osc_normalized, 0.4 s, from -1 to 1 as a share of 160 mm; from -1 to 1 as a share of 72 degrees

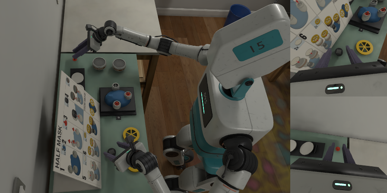R 735 -418 900, 70 9 -71, 13 -99 0, 32. L 486 122 905, 47 -47 -74, -71 -71 0, 62. Camera 480 571 1975, -10 -57 -82, -99 -1 13

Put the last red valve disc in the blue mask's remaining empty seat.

[0.050, 0.005, -0.120, 0.000, 0.000, 0.000, 0.49, 0.000, 0.000, 0.000, 0.000, 0.000, 0.000, 0.03]
